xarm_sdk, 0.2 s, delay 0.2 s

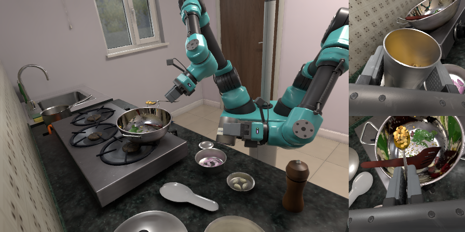R 563 -329 261, 51 -66 -55, -80 -60 -2, 7. L 654 -89 184, 17 -98 8, -78 -18 -59, 62. Camera 1251 40 528, -81 -43 -41, -41 90 -13
right.set_servo_cartesian([562.7, -329.0, 260.6, -178.1, -56.3, -54.5])
right.set_gripper_position(63)
left.set_servo_cartesian([654.5, -89.0, 184.0, -82.1, -53.3, -176.6])
left.set_gripper_position(556)

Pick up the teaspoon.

right.set_servo_cartesian([579.3, -356.4, 254.1, -178.9, -54.6, -60.4])
right.set_gripper_position(0)
left.set_servo_cartesian([640.1, -16.4, 149.9, -89.6, -69.7, -165.0])
left.set_gripper_position(468)
